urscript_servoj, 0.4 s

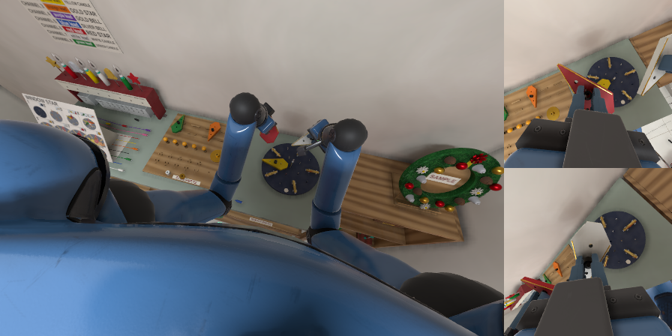R joints -16 15 134 0 -114 51, 517 -94 369, 56 16 -81, -44 -77 -46, 16. L joints -17 18 134 0 -114 -19, 525 77 386, 58 -18 -80, -52 -83 -19, 16. Torso joints 774. Base. Camera 91 14 880, 44 12 -89, 27 -96 0
servoj([-0.2708, 0.2620, 2.3393, 0.0084, -1.9828, 0.8968]) # right
rq_move(212) # right
servoj([-0.2985, 0.3055, 2.3302, 0.0006, -1.9847, -0.3236]) # left
rq_move(210) # left
set_torso([0.774])
set_base([0.000, 0.000, 0.0000])

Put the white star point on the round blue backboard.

servoj([-0.2807, 0.2661, 2.3341, -0.0006, -1.9828, 0.8998]) # right
rq_move(254) # right
servoj([-0.2874, 0.3041, 2.3309, 0.0107, -1.9834, -0.3265]) # left
rq_move(255) # left
set_base([-0.001, -0.079, 0.0000])
